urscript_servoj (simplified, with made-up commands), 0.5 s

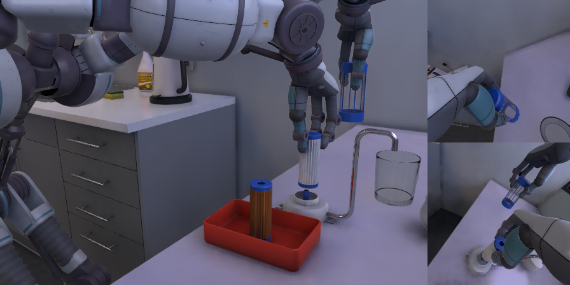R joints -37 146 66 82 127 -50 -27, 841 -70 160, -1 0 -100, 45 89 -1, 29, tips 21 32 153, 31 83 155, 6 80 154. L joints 146 3 -127 44 104 -111 124, 914 128 257, 0 0 -100, 15 -99 0, 45, tips 21 -23 153, 30 -89 155, 6 -87 155. Torso joints 410. Camera 906 -807 367, -33 90 -28, 94 34 -2
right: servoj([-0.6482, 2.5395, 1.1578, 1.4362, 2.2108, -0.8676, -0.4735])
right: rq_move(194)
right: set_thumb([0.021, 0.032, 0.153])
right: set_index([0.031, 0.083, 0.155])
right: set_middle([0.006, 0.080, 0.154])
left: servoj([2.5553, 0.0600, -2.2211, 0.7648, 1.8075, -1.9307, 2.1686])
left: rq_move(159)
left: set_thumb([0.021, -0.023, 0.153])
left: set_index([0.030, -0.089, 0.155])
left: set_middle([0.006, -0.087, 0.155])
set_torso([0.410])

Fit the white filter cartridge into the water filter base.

right: servoj([-0.6476, 2.5327, 1.1557, 1.4441, 2.2056, -0.8598, -0.4735])
right: rq_move(225)
right: set_thumb([0.026, 0.068, 0.141])
right: set_index([0.029, 0.057, 0.146])
right: set_middle([0.006, 0.071, 0.150])
left: servoj([2.5562, 0.0603, -2.2207, 0.7665, 1.8079, -1.9312, 2.1698])
left: rq_move(191)
left: set_thumb([0.025, -0.060, 0.143])
left: set_index([0.029, -0.064, 0.148])
left: set_middle([0.006, -0.075, 0.151])
